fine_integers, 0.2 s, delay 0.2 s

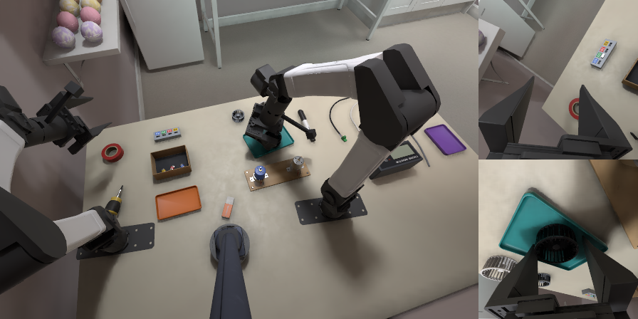R 313 -178 17, 10 22 -97, -91 41 0, 75. L 361 303 175, 70 -31 -64, -70 -44 -56, 75. Camera -94 -10 628, 49 -7 -87, -15 -99 0
31308,-17815,1712,-15942,24580,1981,7456,36148,30258,17509,-22033,15570,-12379,7500

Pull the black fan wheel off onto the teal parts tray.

30438,-18279,2884,-16137,24979,2088,7454,36148,30251,17509,-22032,15573,-12379,7500
